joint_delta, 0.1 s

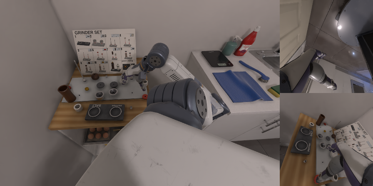R joints -38 36 61 144 67 -88 3, 284 -424 1015, 0 0 -100, 100 0 0, 96, tips 15 -12 123, 21 106 124, 4 106 125, -13 107 122, -28 104 102. L joints 19 32 -83 79 58 -91 69, 118 216 619, -98 2 -21, -19 -46 87, 96, tips 15 12 123, 21 -106 124, 4 -106 125, -13 -107 122, -28 -104 102. Torso joints 745. Base. Head -65 51. Camera 82 -69 1451, 27 -57 -77, -91 -42 0

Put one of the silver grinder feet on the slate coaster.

R502504505501506495504500 L501504501508501497504500 T475 B500500500
